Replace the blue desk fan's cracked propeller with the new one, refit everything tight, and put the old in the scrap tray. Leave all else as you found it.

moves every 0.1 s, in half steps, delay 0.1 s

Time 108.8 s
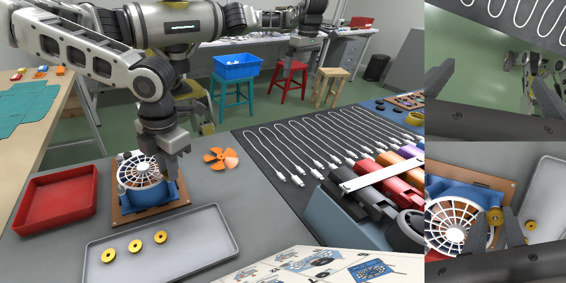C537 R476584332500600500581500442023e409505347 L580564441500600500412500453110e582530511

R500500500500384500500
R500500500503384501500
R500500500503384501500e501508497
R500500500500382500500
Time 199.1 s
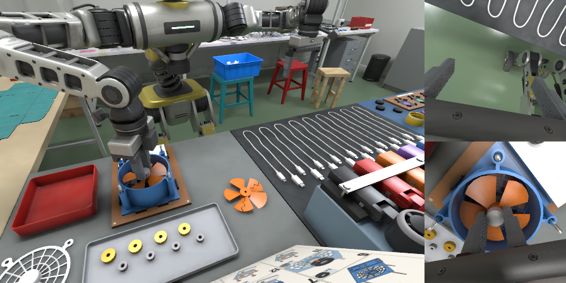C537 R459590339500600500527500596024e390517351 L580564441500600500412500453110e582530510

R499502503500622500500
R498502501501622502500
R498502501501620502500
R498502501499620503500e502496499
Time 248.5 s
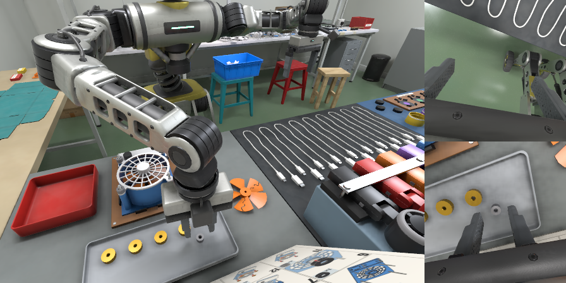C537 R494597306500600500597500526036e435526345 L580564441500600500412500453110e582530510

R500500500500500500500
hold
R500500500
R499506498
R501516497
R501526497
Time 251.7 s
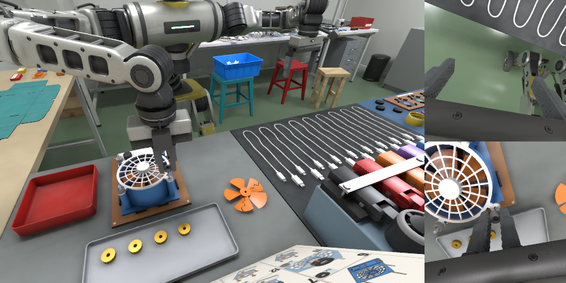C537 R476580332500600500597500526014e406514346 L580564441500600500412500453110e582530511

R501508497
R501512497
R500516500
R498520501
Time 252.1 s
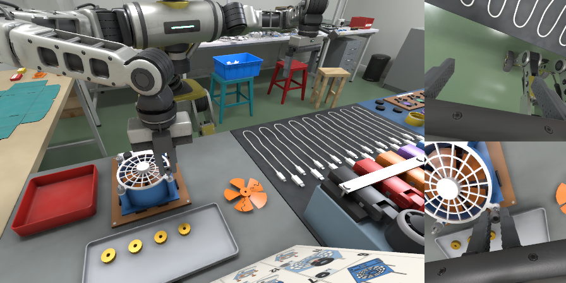C537 R476582332500600500597500526014e406515346 L580564441500600500412500453110e582530511

R500520500
R500518500
R500514500
R500508500
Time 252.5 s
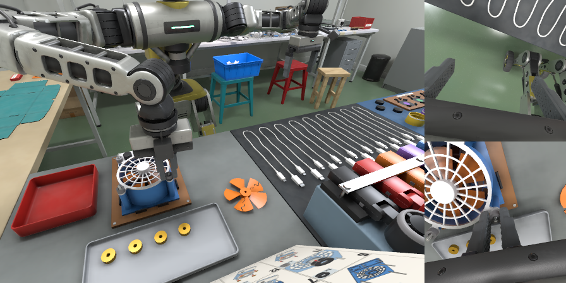C537 R476586332500600500597500526014e406516346 L580564441500600500412500453110e582530511

hold
hold
R500500500500500500521
hold
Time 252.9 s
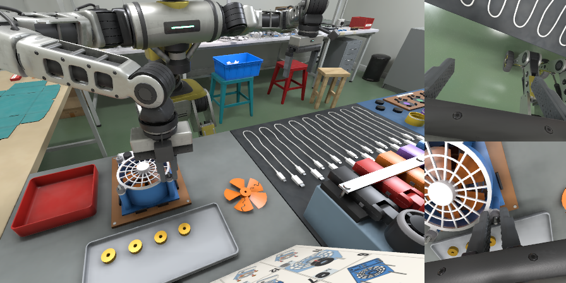C537 R476586332500600500597500526014e406517346 L580564441500600500412500453110e582530511

hold
hold
R500496500500496500500
R500474500500476500500
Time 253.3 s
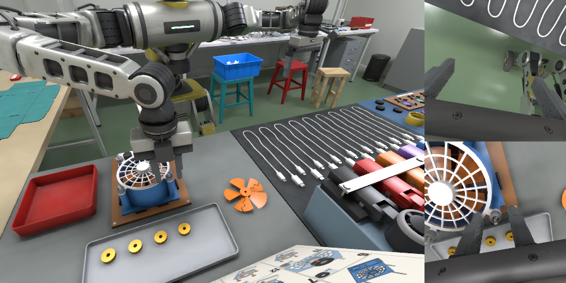C537 R476586332500600500596500526035e406517346 L580564441500600500412500453110e582530511

R498452495500454500500
R479456472500444500500
R459472444500442500500
R442490421500442500500e468502508
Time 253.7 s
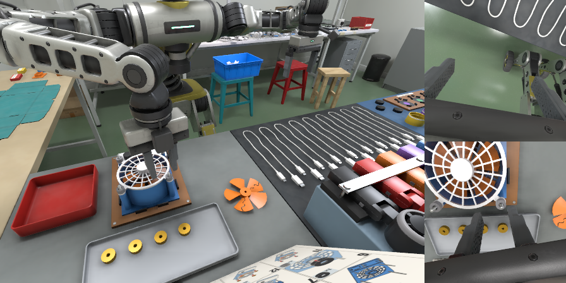C537 R473578328500600500583500556035e404514346 L580564441500600500412500453110e582530511

R435502409500442500500e475502507
R432518403500442500500
R433532405500442500500
R441556419500440500500
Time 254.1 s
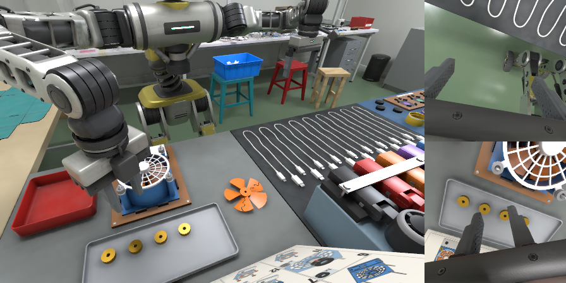C537 R459580308500600500552500585035e399516348 L580564441500600500412500453110e582530510

R453576435500440500500
R473576460500440500500
R490560483497444499500
R498534496497466499500
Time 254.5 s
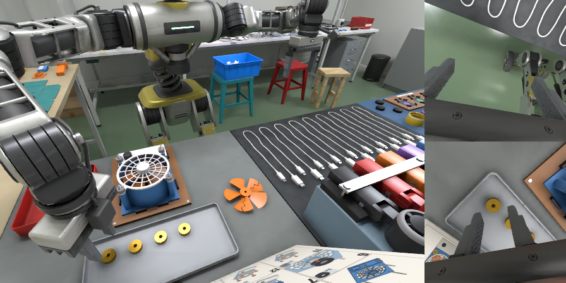C537 R450594297500600501511499599035e401523347 L580564441500600500412500453110e582530510

R500512500
R502502499500498500500
hold
R500500500
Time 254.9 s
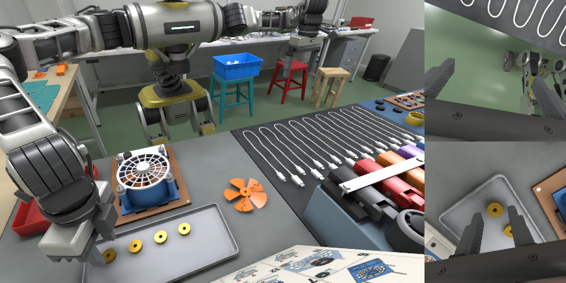C537 R450597296500600500501500600035e401525346 L580564441500600500412500453110e582530510

R500500500
R500510500
R500520500
R500530500
R500530500
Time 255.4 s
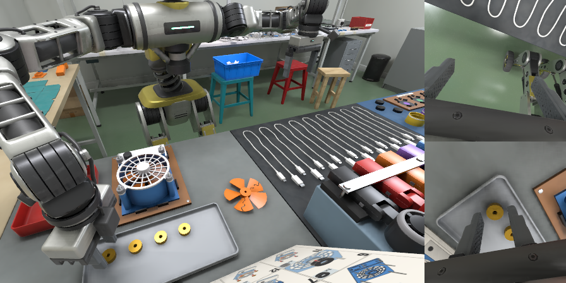C537 R450600296500600500501500600035e401526346 L580564441500600500412500453110e582530510

R500518500
R500506500
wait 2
R500500500500500500464
hold
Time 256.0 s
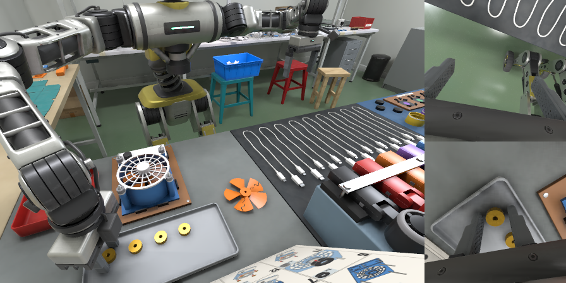C537 R450603296500600500501500600035e402528346 L580564441500600500412500453110e582530510

hold
hold
R500488500500494500500
R500466500500486500500
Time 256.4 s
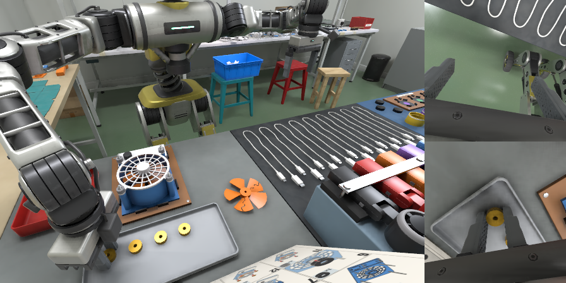C537 R450603296500600500501500600023e402528346 L580564441500600500412500453110e582530510

R501444502500460500500
R501436506500424500500
R502434514500400500500e485468505
R501434526500394500500
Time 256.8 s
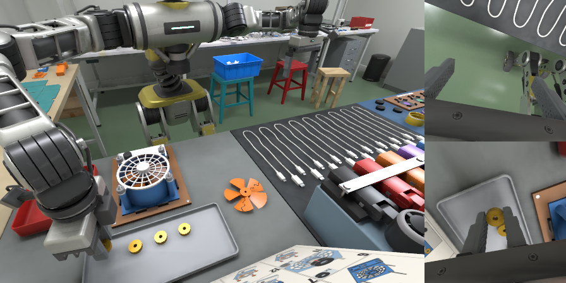C537 R450593297500600500470500595023e400524347 L580564441500600500412500453110e582530510

R502442539502392499500
R501454550502392499500
R501466561502392499500
R502478567500392500500
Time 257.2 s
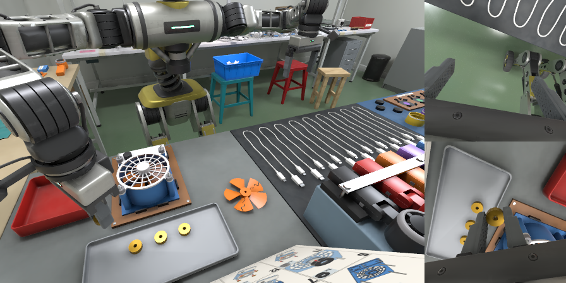C537 R451581305500600500411500546023e394519349 L580564441500600500412500453110e582530511

R503490565501392502500e474494512
R502498558501392502500e477492513
R501506546502392499500
R501512530502392499500
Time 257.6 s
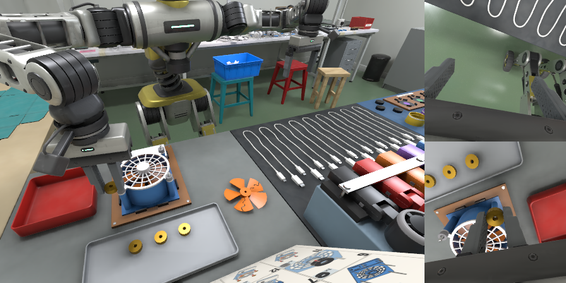C537 R451578318500600499405499468023e388517352 L580564441500600500412500453110e582530511

R500510515503416501500
R501506506501458502500
R503500501500488500500
hold
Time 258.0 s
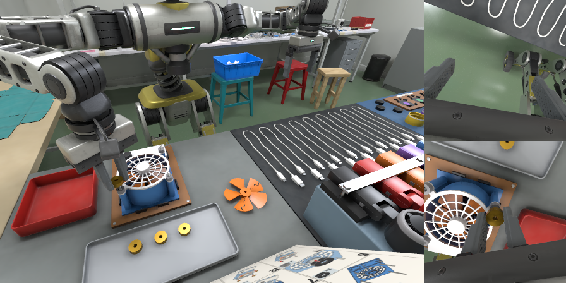C537 R451580323500600500439500421023e386519353 L580564441500600500412500453110e582531510

hold
R500504500
R500508500
R500514500
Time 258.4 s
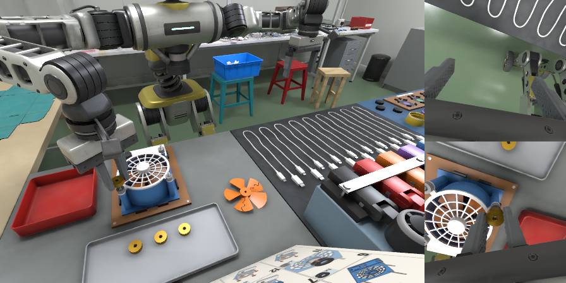C537 R451580323500600500439500421023e386519353 L580564441500600500412500453110e582531510

R500516500500502500500
R500514500500512500500
R498510501500528500500
R498504501500566500500
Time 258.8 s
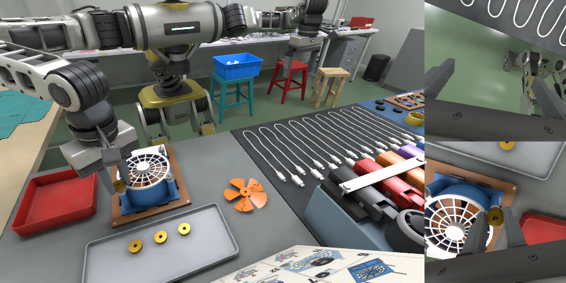C537 R451583322500600500434500425023e386520352 L580564441500600500412500453110e582531510

R499500503500602500500e500494500
R499500503500618500500
R499500503500622500500
R499500503500622500500
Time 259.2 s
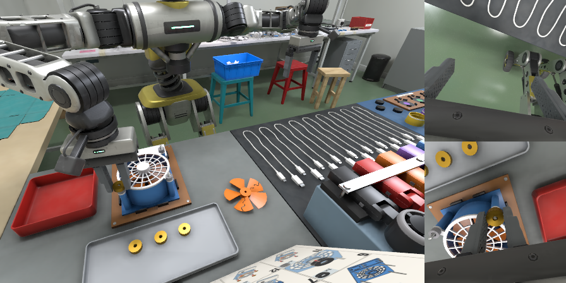C537 R451583322500600499401500487023e386519352 L580564441500600500412500453110e582530510

R499500503500622500500e502498499
R499500503500622500500
R499500503500622500500
R499500503500622500500e502498499
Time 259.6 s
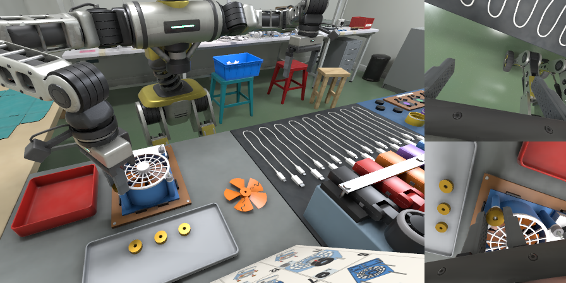C537 R451583322500600499436501577023e386520352 L580564441500600500412500453110e582530511

R498500501500624500500
R498500501500624500500
R498500501500622500500e500498500
R499500503500622500500 Le502508495
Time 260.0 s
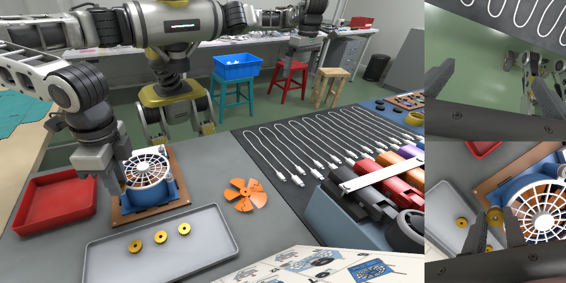C537 R451583322500600500510500600023e386520352 L580564441500600500412500453110e582529511

R499500503500622500500e503492501
R499500503501622502500 Le501504497
R499500503501622502500e502494499
R498500501500622500500
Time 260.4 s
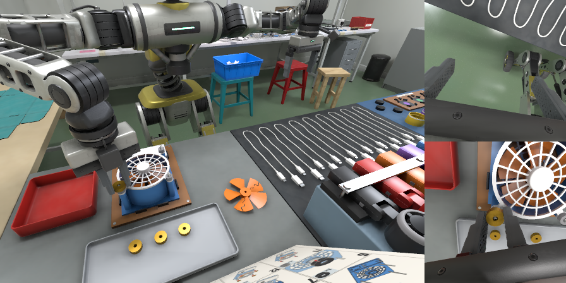C537 R451583323500600500589500545023e386518353 L580564441500600500412500453110e582530510

R498500501500622500500
R499500503501622502500
R499500503501622502500
R499500503501620502500e504496498
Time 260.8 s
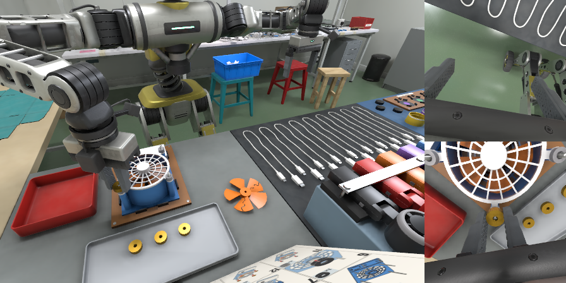C537 R451583323500600500595500468023e386519353 L580564441500600500412500453110e582530510

R499500503501620502500
R499500503501622502500
R499500503501614502500
R499500503501572502500
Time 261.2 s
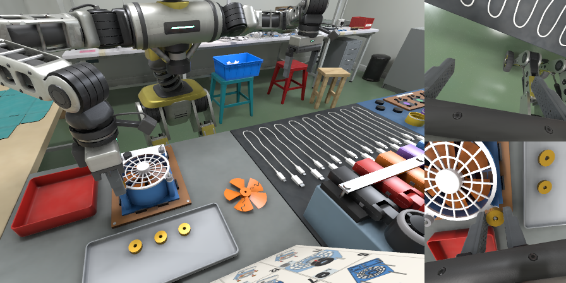C537 R451583322500600500535500406023e386518352 L580564441500600500412500453110e582530510

R499500503501528502500
hold
hold
R499500503500486500514e500494500
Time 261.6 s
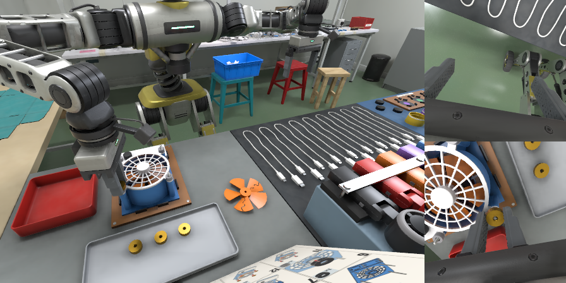C537 R451583322500600500514500401023e386519352 L580564441500600500412500453110e582530510

R498498501500468500508
R500498500500432500500
R500500500502400499500
R500500500502382499500
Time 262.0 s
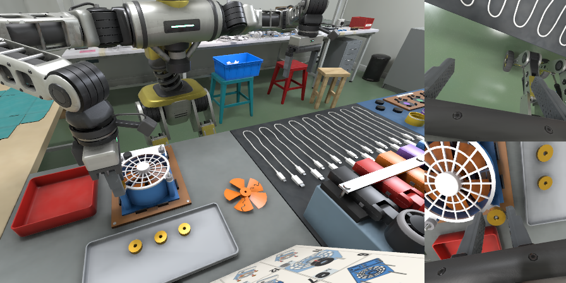C537 R451583323500600500548500412031e386518353 L580564441500600500412500453110e582529511

R499500498500378500500e502498499
R499498498500378500500
R500498500500378500500
R500500500500378500500
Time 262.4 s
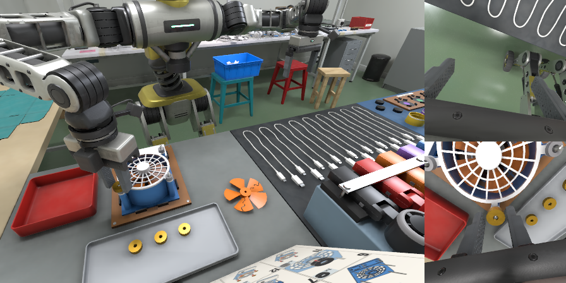C537 R451583323500600500598500482031e386518352 L580564441500600500412500453110e582529511

R500500500500378500500e500500500
R500500500500380500500
R501500502502380499500
R500502500502378499500
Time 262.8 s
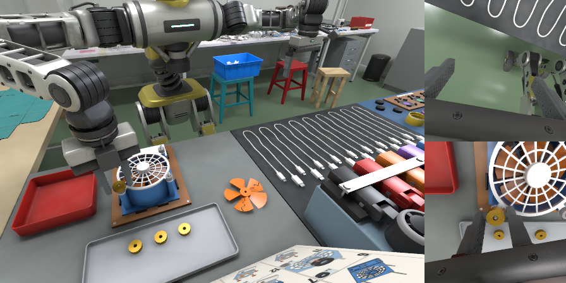C537 R451583323500600500576501565031e386519352 L580564441500600500412500453110e582529511

R500500500502378499500e501496502
R500500500499378498500 Le501506502
R500498500499378498500
R500498500500378500500
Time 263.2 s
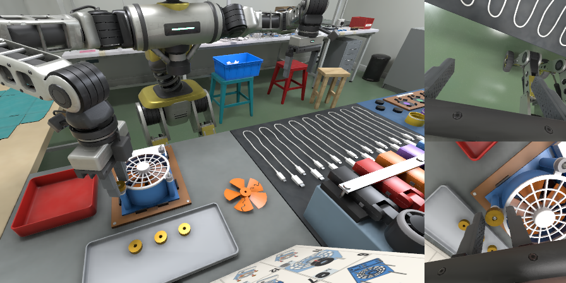C537 R451583323500600500496500600031e386518353 L580564441500600500412500453110e582531510

R500502500501380502500
R502500499502378499500
R500500500502378499500
R498500501500378500500
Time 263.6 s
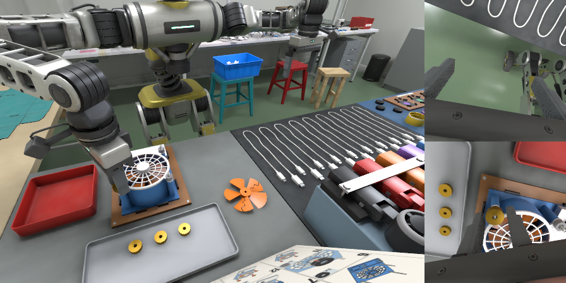C537 R451583323500600500420500559031e386519352 L580564441500600500412500453110e582530511

R500500500500378500500
R500502500500380500500
R500500500502380499500e500498500
R500500500502378499500
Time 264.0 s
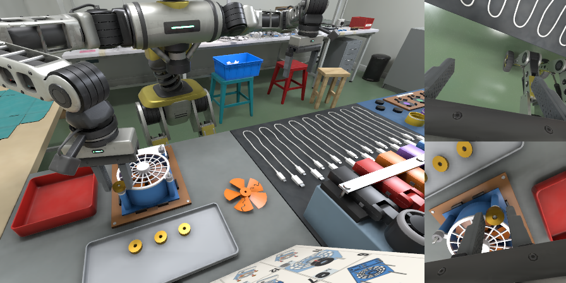C537 R451583323500600500403500475031e386520352 L580564441500600500412500453110e582530511

R500500500500386500500
R500500500500428500500
R500500500500474500500
R500500500500496500500
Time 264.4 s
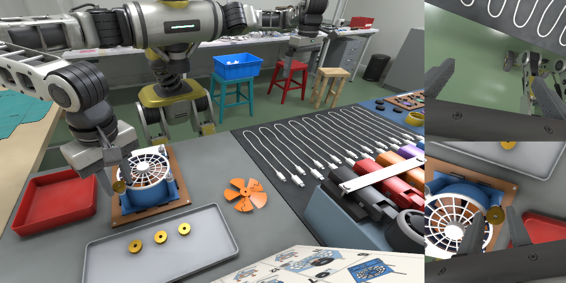C537 R451583323500600500439500421031e386520352 L580564441500600500412500453110e582530511

hold
R500500500500502500469
R500500500500512500500
R500500500500530500500
R500500500500566500500e500494500
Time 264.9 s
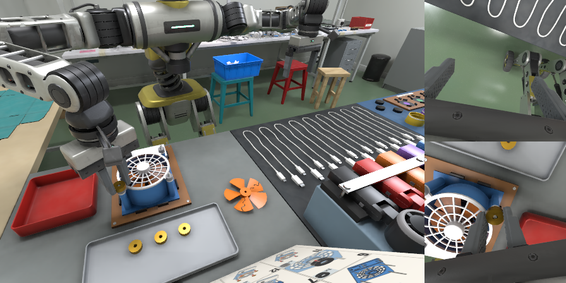C537 R451583323500600500436500423023e386520352 L580564441500600500412500453110e582530511

R500500500500600500500 Le501504497
R500500500500618500500e500496500
R500500500500622500500
R500500500498622501500
